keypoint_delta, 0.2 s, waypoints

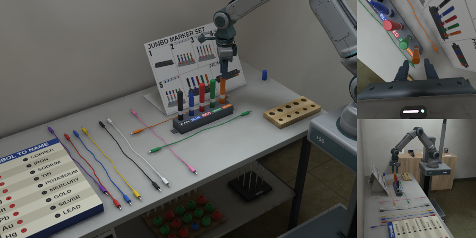R 154 877 1550, 0 100 -1, -4 1 100, 37. Base. Camera 1055, -1 58 82, 100 2 0

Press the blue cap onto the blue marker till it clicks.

R516465521500501500500501500 B500500500
